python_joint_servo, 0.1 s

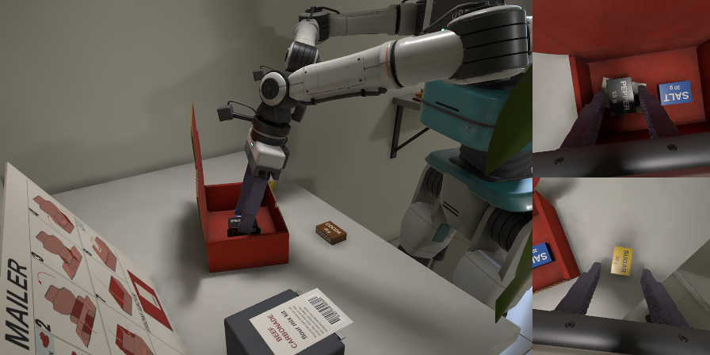R joints 86 26 -97 95 -111 85 -77, 525 -129 894, 25 -16 -95, -53 -85 0, 63. L joints 90 17 -108 66 -97 62 -129, 634 104 871, 30 -1 -96, -6 -100 0, 52. Torso joints 383. Base. Camera 725 725 1256, -19 -88 -43, -97 22 -2
right.servo_j([1.510, 0.451, -1.701, 1.653, -1.936, 1.486, -1.340])
right.gripper.move(0.063)
left.servo_j([1.566, 0.290, -1.880, 1.156, -1.689, 1.085, -2.258])
left.gripper.move(0.052)
torso.move(0.383)
base.move(0.000, 0.000, 0.000)

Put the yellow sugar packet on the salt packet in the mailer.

left.servo_j([1.594, 0.298, -1.868, 1.172, -1.674, 1.112, -2.262])
